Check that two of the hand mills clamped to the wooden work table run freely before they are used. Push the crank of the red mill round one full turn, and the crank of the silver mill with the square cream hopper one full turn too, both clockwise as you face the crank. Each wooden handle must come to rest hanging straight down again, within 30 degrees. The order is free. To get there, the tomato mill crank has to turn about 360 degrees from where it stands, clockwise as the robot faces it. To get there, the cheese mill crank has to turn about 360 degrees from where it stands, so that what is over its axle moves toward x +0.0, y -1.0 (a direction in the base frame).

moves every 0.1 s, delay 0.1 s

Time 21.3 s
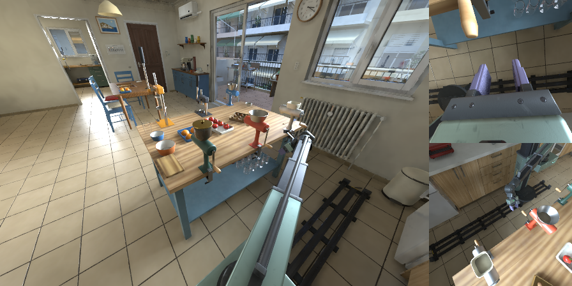C533 R618650449469584544582500557051e618610408

R506500491499500500536
R502500497499500500500
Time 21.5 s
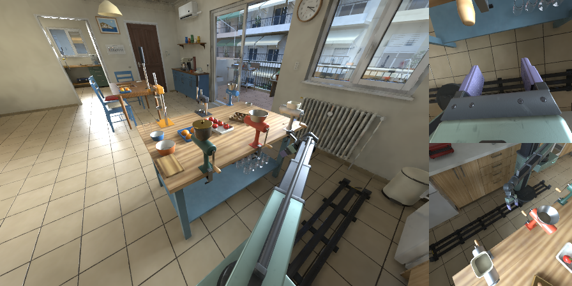C533 R621651446469584544582500557080e620610405

hold
hold
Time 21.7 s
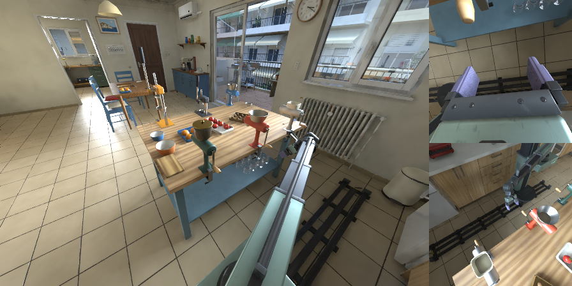C533 R621651446469584544582500557094e621610404

hold
hold
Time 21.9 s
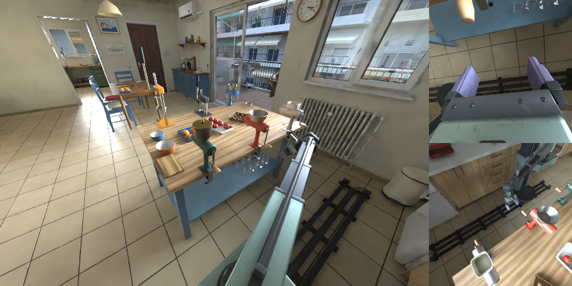C533 R621651446469585544582500557094e621610404

hold
hold
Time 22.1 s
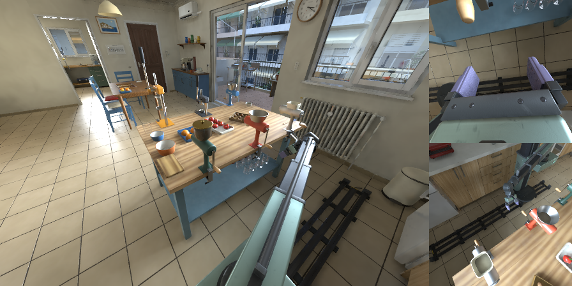C533 R621651446469585544582500557094e621610404

hold
hold
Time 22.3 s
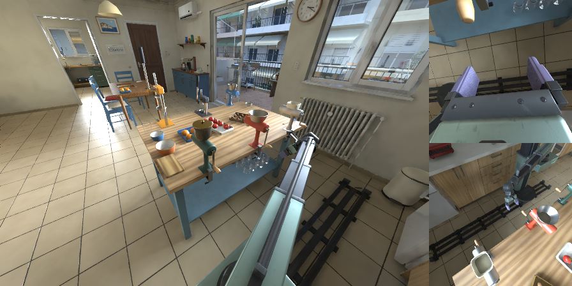C533 R621651446469585544582500557094e621610404

done
